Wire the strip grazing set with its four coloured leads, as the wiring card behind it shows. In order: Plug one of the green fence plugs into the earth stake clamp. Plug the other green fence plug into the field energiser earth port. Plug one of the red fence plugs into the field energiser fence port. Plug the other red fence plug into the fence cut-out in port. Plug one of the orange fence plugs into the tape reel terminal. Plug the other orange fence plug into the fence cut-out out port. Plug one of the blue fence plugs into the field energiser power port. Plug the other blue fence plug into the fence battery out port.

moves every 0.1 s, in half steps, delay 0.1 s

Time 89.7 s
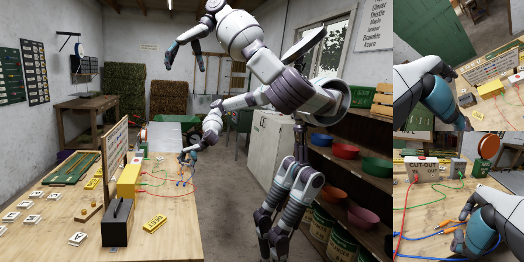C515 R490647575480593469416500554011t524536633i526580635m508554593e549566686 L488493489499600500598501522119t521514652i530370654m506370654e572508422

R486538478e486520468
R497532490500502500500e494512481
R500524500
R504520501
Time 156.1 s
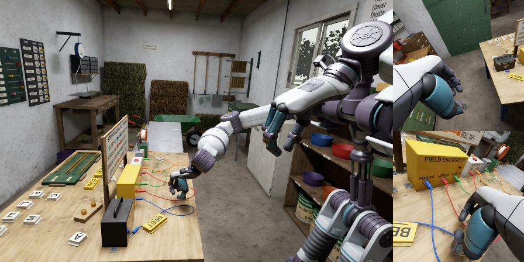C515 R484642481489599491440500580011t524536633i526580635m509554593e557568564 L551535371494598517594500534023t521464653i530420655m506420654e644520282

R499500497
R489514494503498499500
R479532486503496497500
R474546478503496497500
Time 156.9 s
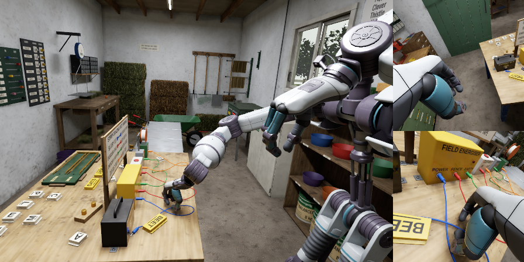C515 R478654476492599494438500578011t524536633i526580635m509554593e554572555 L550535371494598517594500534023t521464653i530420655m506420654e644520282

R502522501
R502512501
hold
hold
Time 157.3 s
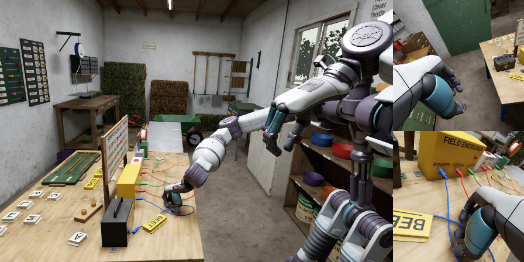C515 R478657476492599494438500578011t524536633i526580635m509554593e554573555 L550535371493598517594500534023t521464653i530420655m506420654e644520282

R500502500
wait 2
Rt500502500i500497500
Rt500504500i500495500
hold
Rt500503500i500495500
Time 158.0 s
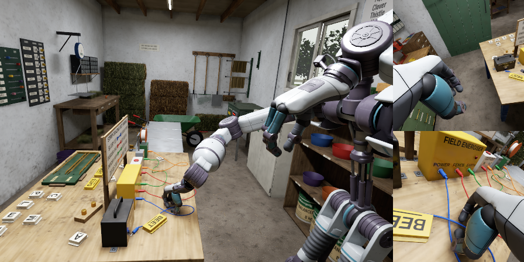C515 R478657476492599494438500578006t524539633i526576635m509554593e554574555 L550535371494598517594500534023t521464653i530420655m506420654e644520282

Ri500495500
Rt500502500
Rt500503500i500495500
Rt500504500i500495500
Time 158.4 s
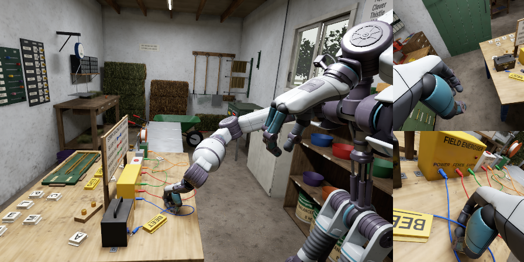C515 R478657476492599494438500578002t524541633i527572635m509554593e554574555 L550535371494598517594500534023t521464653i530420655m506420654e644520282

Rt500504500
Rt500504500i500495500
Rt500504500i501496500
Rt500504500i501495499
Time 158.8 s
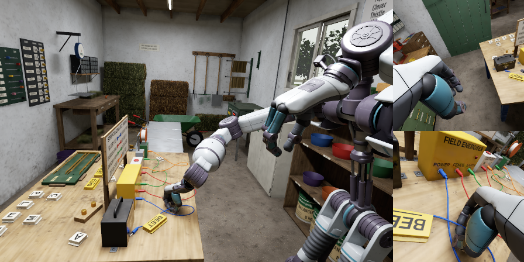C515 R478657476492599493438500578000t524545633i528566636m509554593e554574555 L550535371494598517594500534023t521464653i530420655m506420654e644520282

Rt500505500i501495499
Rt500500499i500499499
Rt500504498i500496498m500500499
Rt501508496i501492495m500499496
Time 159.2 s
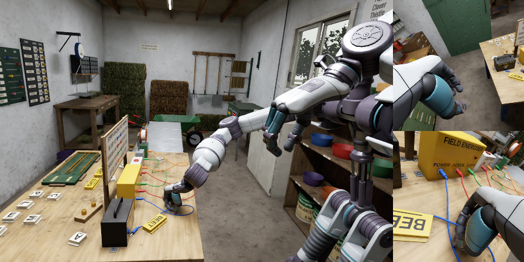C515 R478657476492599493438500578000t524546634i528565636m509554593e554573555 L551535371494598517594500534023t521464653i530420655m506420654e644520282

Rt501512495i502489494
Rm500500496
Rm500500496
Rt501510495m500500496
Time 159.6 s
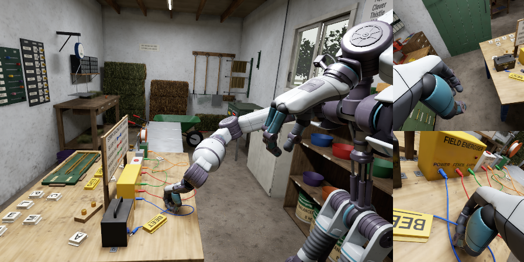C515 R478657476492599494438500578000t525547633i528564635m509554588e554574555 L550535371494598517594500534023t521464653i530420655m506420654e644520282

Rm500500496
Rm500500496
Rm500500496
R500496500m500500496
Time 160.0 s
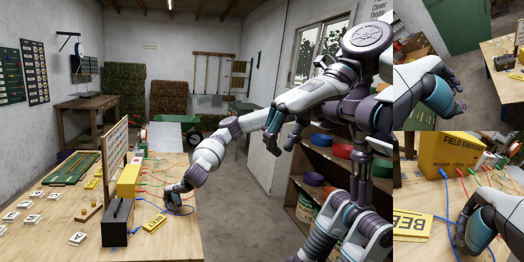C515 R478657476492599494438500578000t525548633i528564635m509554583e554574555 L550535371494598517594500534023t521464653i530420655m506420654e644520282

R500488500m500501497
R498478499
R496466499m500502499
R497458497t501507496i502493496m500502499
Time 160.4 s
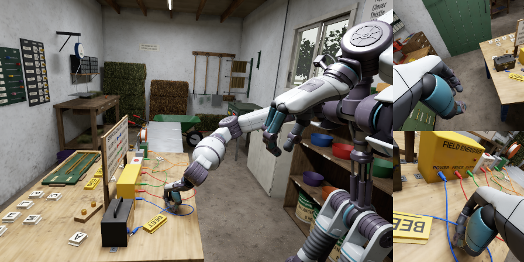C515 R478654476492599494438500578000t525547633i528564635m509555580e554573555 L550535371494598517594500534023t521464653i530420655m506420654e644520282

R497456497t500504498i501496498m500501499
R497466497
R496482499e495486502
R500496500
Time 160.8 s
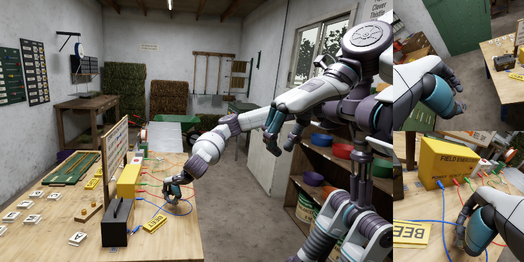C515 R477646476491599493438500578000t525547633i528564635m509556579e553570556 L550535371494598517594500534023t521464653i530420655m506420654e644520282

hold
hold
hold
R495480496500498500500
R492460493500496500500
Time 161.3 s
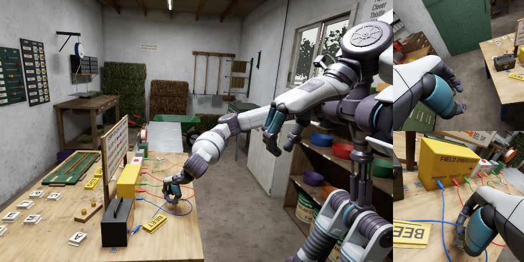C515 R477646476492599494438500578000t525547633i528564635m509556579e553569556 L550535371494598517594500534023t521464653i530420655m506420654e644520282

R489444488500496500500
R488442485500494500500e486470497
R486440480500492500500
R483440477501492498500
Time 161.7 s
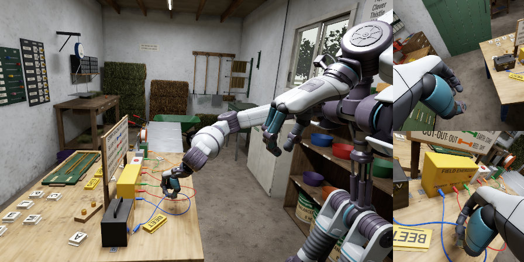C515 R475634473492599493434500576000t525547633i528564635m509556579e550563556 L550535371494598517594500534023t521464653i530420655m506420654e644520282

R484444473501492498500
R480442472500490500500
R479446469500488500500e482468485
R478450465500488500500e481468481
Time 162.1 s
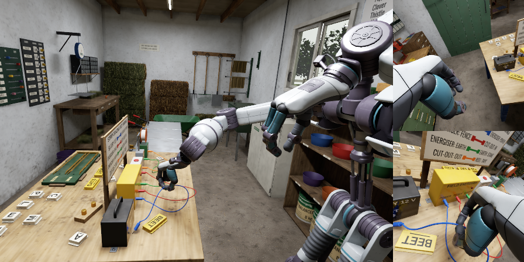C515 R471622468493599493430500571000t525547633i528564635m509556579e546558553 L550535371494598517594500534023t521464653i530420655m506420654e644520282

R477452462500488500500
R477458462498488499500
R477464462498488499500
R478464460499488502500
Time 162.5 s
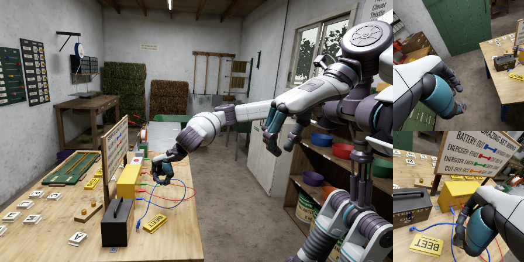C515 R467614461494600492424500565000t525547633i528564635m509556579e544554549 L550535371494598517594500534023t521464653i530420655m506420654e644520282

R478462460499488502500
R482462462500486500500e486476478
R493460466500484500500e489474488
R502458471499482502500e494476498
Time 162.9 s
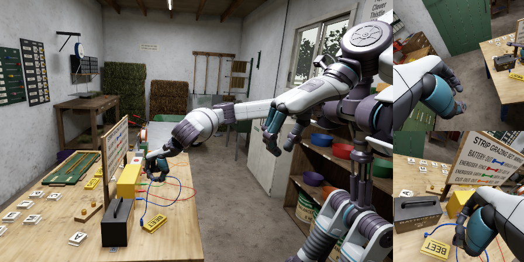C515 R462606453494599492419500558000t525547633i528564635m509556579e541550544 L550535371494598517594500534023t521464653i530420655m506420654e644520282

R513462475499480502500e498480506
R521466476500476500500
R530478475498474499500
R536490475498474499500
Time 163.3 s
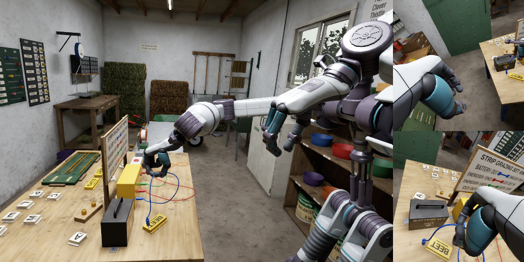C515 R465598447495599491411499546000t525547633i528564635m509556579e540545544 L550535371494598517594500534023t521464653i530420655m506420654e644520282

R540498476500474500500t500505498i500495498
R542498477500474500500
R542500477498474499500
R542500477498474499500i501495497e505496517
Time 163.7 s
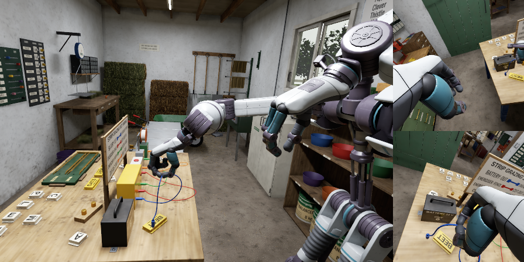C515 R473597441496599490404499528000t524547633i528564635m509556579e541545547 L550535371494598518594500534023t521464653i530420655m506420654e644520282

R537500479498476499500
R532498482501480498500t500506497
R519500490501488498500
hold
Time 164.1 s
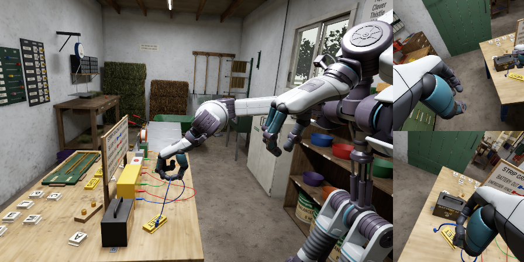C515 R481597437499599490400500510000t524547633i528564635m509556578e542545550 L550535371494598517594500534023t521464653i530420655m506420654e644520282

R500502500
hold
hold
hold
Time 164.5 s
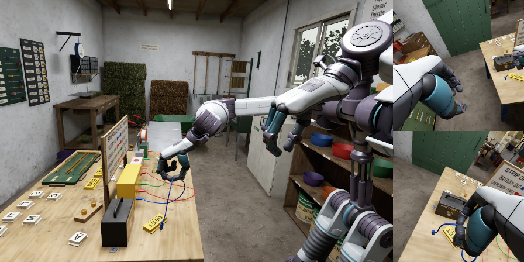C515 R482597436499599490400500509000t524547633i528564635m509556578e542545550 L550535371494598517594500534023t521464653i530420655m506420654e644520282

hold
hold
hold
hold
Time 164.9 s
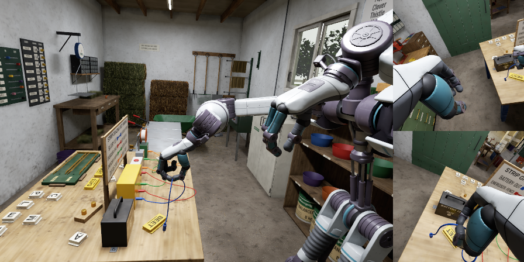C515 R482597436499599490400500509000t524547633i528564635m509556578e542545550 L550535371494598517594500534023t521464653i530420655m506420654e644520282

hold
hold
hold
hold
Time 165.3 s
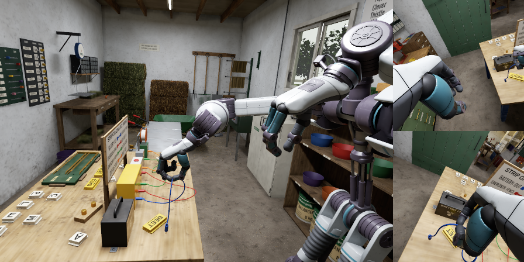C515 R482597436499599490400500509000t524547633i528564635m509556578e542545550 L550535371494598517594500534023t521464653i530420655m506420654e644520282

hold
hold
hold
hold
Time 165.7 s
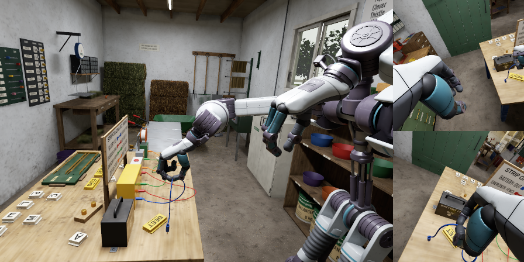C515 R482597436499599490400500509000t524547633i528564635m509556578e542545550 L550535371494598517594500534023t521464653i530420655m506420654e644520282

hold
hold
hold
hold
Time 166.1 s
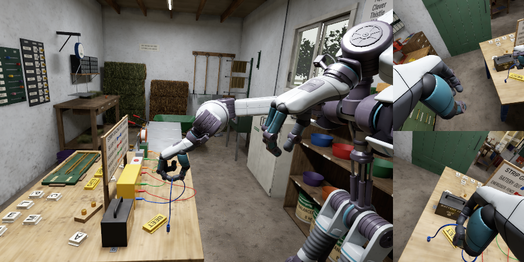C515 R482597436499599490400500509000t524547633i528564635m509556578e542545550 L550535371494598517594500534023t521464653i530420655m506420654e644520282

hold
R504518506
R511536512
R512548519
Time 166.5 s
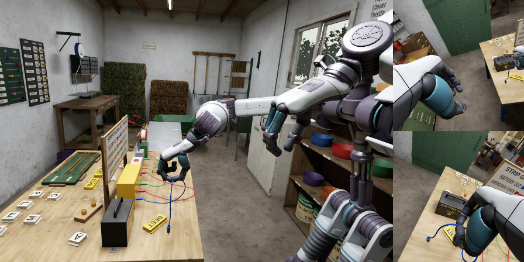C515 R483601437499599490400500509000t524547633i528564635m509556578e543547552 L550535371494598518594500534023t521464653i530420655m506420654e644520282

R508544524e515516522
R507542534e518512532
R504538544e522512540
R500536553e525512545
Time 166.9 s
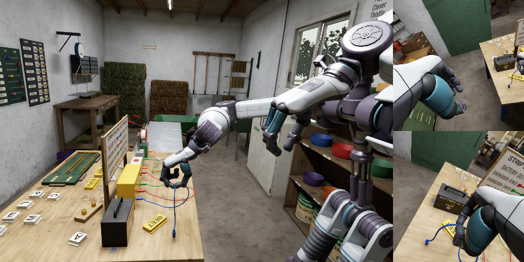C515 R484608443499599490400500509000t524547633i528564635m509556578e545550555 L550535371493598518594500534023t521464653i530420655m506420654e644520282

R497532558e526510547
R496532560e528508548
R497536558e529508544
R497536556e530508542
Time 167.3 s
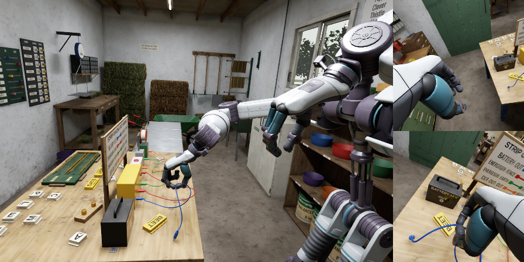C515 R483616456499599490400500509000t524547633i528564635m509556578e552552567 L550535371494598518594500534023t521464653i530420655m506420654e644520282

R500542555e528510540
R502552554500502500500e530516536
R499550551500504500500e527516531
R502554549500504500500e526516528
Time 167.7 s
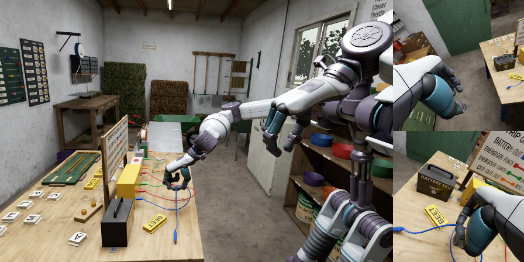C515 R483625466499599490401500510000t524547633i528564635m509556578e557554573 L550535371493598518594500534023t521464653i530420655m506420654e644520282

R504560548500504500500e527520526
R501558545499504502500e524520521
R501556540500506500500
R502560537500508500500
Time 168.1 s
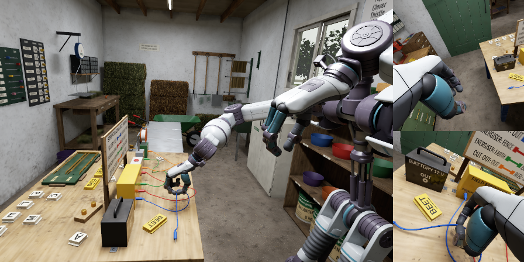C515 R484638477499599490401500514000t524547633i528564635m509556578e563559579 L550535371493598518594500534023t521464653i530420655m506420654e644520282

R502558530500508500500
R501554526500508500500
R501550522500508500500e509518499
R502544513500508500500e504516495
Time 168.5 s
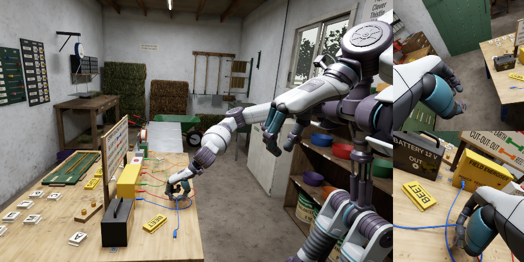C515 R484650483499599490402501520000t524547633i528564635m509556578e566564580 L550535371494598517594500534023t521464653i530420655m506420654e644520282

R501534509499508502500e502514494
R503522503
hold
hold
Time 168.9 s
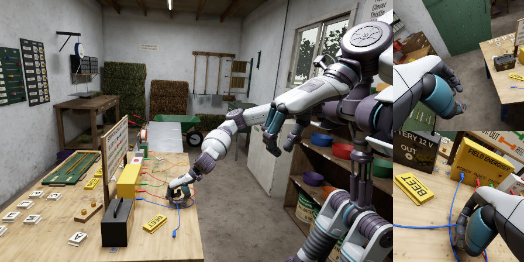C515 R484655484498599489403500523000t524547633i528564635m509556578e567566579 L550535371494598517594500534023t521464653i530420655m506420654e644520282

R500500500
Rt500505498
Rt500501499i500500499m500499503
Rt500494500i499510500m500498509
Rt500490500i498515500m500499509
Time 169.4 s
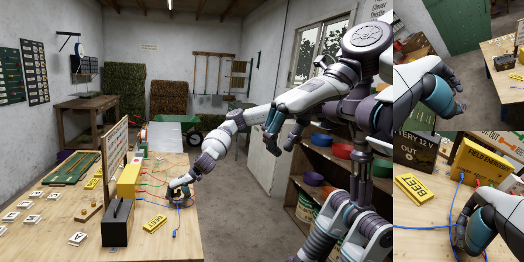C515 R484655484497599489403500523000t524547633i528564635m509556579e567566579 L550535371494598517594500534023t521464653i530420655m506420654e644520282

Rt500489500i498515500m500500508
Rt500493500i499509500m499500507
Rt500497500i500503500
Rm500500503
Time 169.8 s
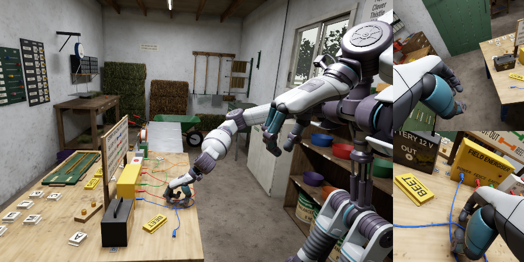C515 R484654484497599489403500523011t524536633i526581635m509554590e567566579 L550535371494598517594500534023t521464653i530420655m506420654e644520282

hold
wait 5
R500496500
R500482500
R499464496
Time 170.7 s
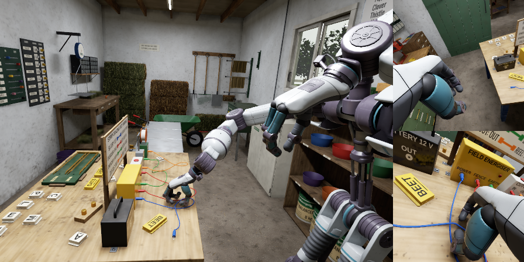C515 R484653484497599489403500523012t524536633i526581635m509554593e567565580 L550535371494598517594500534023t521464653i530420655m506420654e644520282

R499456472500494500500
R502460446498488499500
R501472420494482500500e473494469
R501480407494480500500e467498461
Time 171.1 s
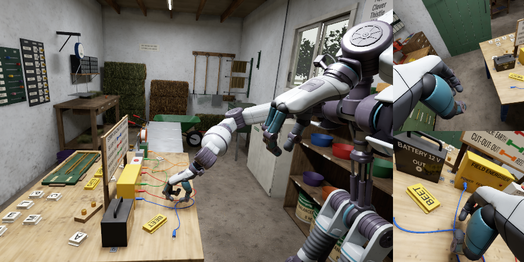C515 R485646476498599488402500517012t524536633i526581635m509554593e565564578 L551535371494598517594500534023t521464653i530420655m506420654e644520282

R501486401494478500500e467504455
R504488399494478500500e469508451
R500486404493480502500e470506451
R501492411493484502500e473508450
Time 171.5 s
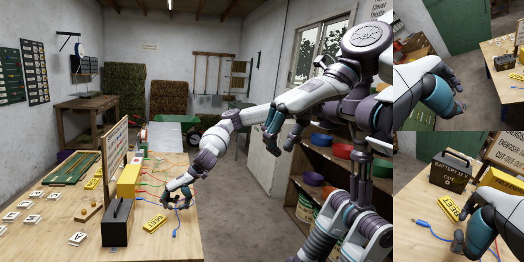C515 R485642453500599483400500500012t524536633i526581635m509554593e556564566 L550535371494598517594500534023t521464653i530420655m506420654e644520282

R504504427496490501500
R502510446
R502510471
hold
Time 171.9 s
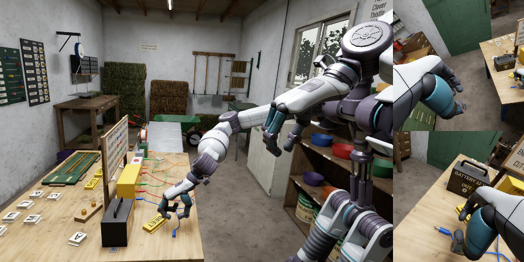C515 R485643441501598481400500496012t524536633i526581635m509554593e553567559 L550535371494598517594500534023t521464653i530420655m506420654e644520282

hold
hold
R500500500
hold
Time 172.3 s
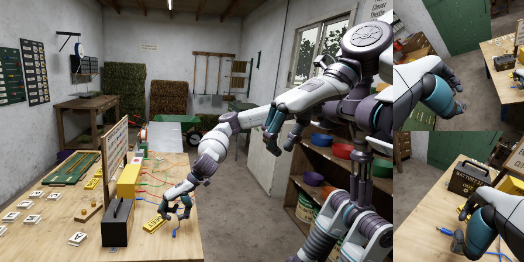C515 R485643441501598481400500496012t524536633i526581635m509554593e553567558 L550535371494598517594500534023t521464653i530420655m506420654e644520282

R500510494498500499500
R502526488496502499500
R504540482494504500500
R504546478491506501500e506530483
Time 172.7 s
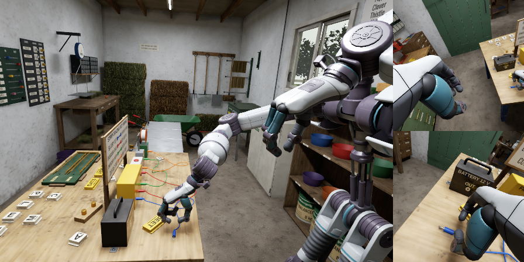C515 R485647439501598480400500497012t524536633i526581635m509554593e553569557 L550535371494598517594500534023t521464653i530420655m506420654e644520282

R504544482
R501536492
R501528496
R501522498
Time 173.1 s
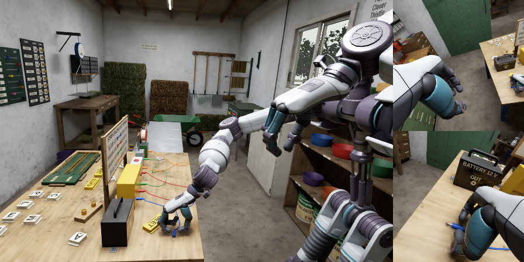C515 R486655436500597476400500499012t524536633i526581635m509554593e554575554 L550535371494598517594500534023t521464653i530420655m506420654e644520282

R500514500
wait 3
Rt500500501
Rt500503500i500497500
R500504500t500504500i500495500
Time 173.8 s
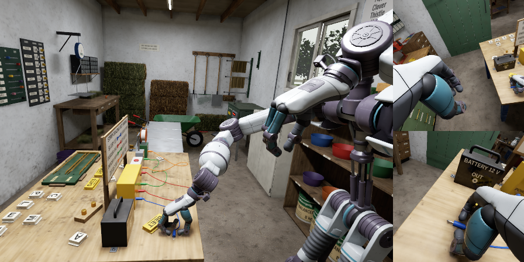C515 R486657436500597476400500499011t524536633i526581635m509554593e555576553 L550535371494598517594500534023t521464653i530420655m506420654e644520282

hold
Ri501495500
R500504500i501495500
hold
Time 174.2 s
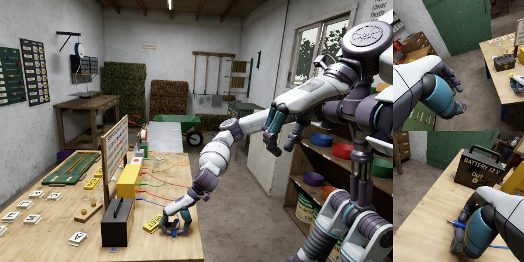C515 R486657436500597476400500499005t525539633i527576635m509554593e555576553 L551535371494598517594500534023t521464653i530420655m506420654e644520282

Rt499503501i500495501
Ri500496500
Rt499504501i500495500
R500500500t501503498i501496497m500500499
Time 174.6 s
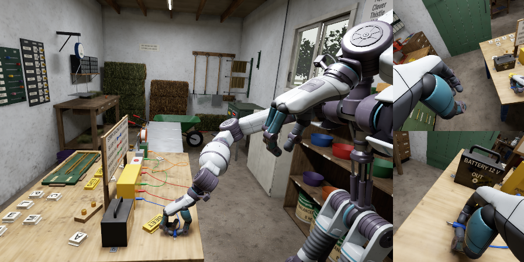C515 R486657436500597476400500499001t524541633i527570636m509554593e555576553 L551535371494598517594500534023t521464653i530420655m506420654e644520282

R497490501t502513493i503487491m500500497
R498474499498504499500t503523487i505479485m500499496
R498458499498508499500t503523487i504479485m500500496e492482504
R500460500501516498500t503520490i504481489m500500496
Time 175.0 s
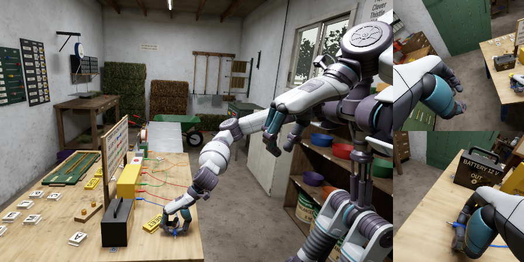C515 R486655436500597476400500500000t524543632i528568634m509554590e555576554 L550535371494598518594500534023t521464653i530420655m506420654e644520282

R498470499500526494500t502516493i503484492m500500496
R496484499501534492500t502512495i502488494m500500496
R494490500500538494500t502515493i503485492m500500496
R491492501500540494500t503518491i504483490m500500496e492510468
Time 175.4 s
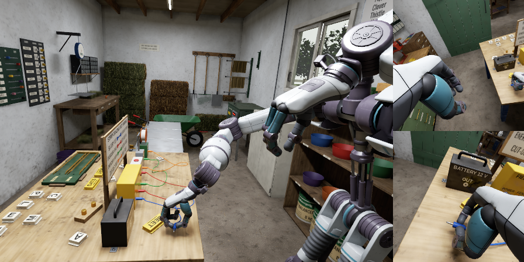C515 R486649436499597475401504517000t524543633i527568635m509554585e553575551 L551535371494598517594500534023t521464653i530420655m506420654e644520282

R491494501498540493500t503521489i504481488m500500496e491508465
R491494501498540493500t504523487i505479485m500500497e491510465
R493498502498540493500t504525485i505477483m500501497e494516464
R491498501498538495500
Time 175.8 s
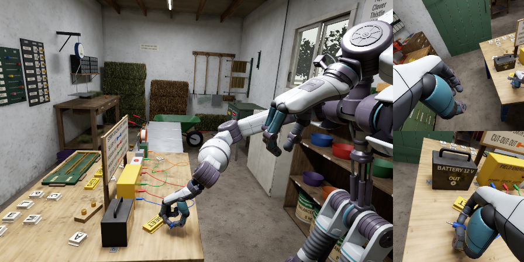C515 R484647436496596474412510547000t524543633i527568635m509554580e552579543 L550535371494598517594500534023t521464653i530420655m506420654e644520282

R490496499498538495500m500502499
R491498501498540495500
R491500501498540495500t503522487i504479486e494512462
R491500501498538495500t504525485i505477483e496510465
